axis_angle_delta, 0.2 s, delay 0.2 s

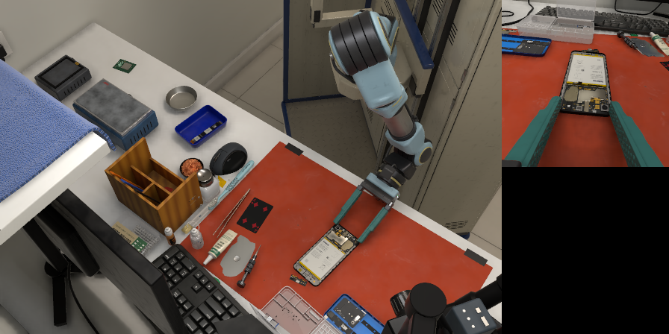R 621 -266 778, 57 -69 -44, -77 -63 0, 62. Camera 1209 -512 1892, -58 2 -81, 10 99 -5

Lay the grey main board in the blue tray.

position: 0.0 0.0 0.1; rotation: 0.56 0.83 0.03 1.1; gripper: 6.1
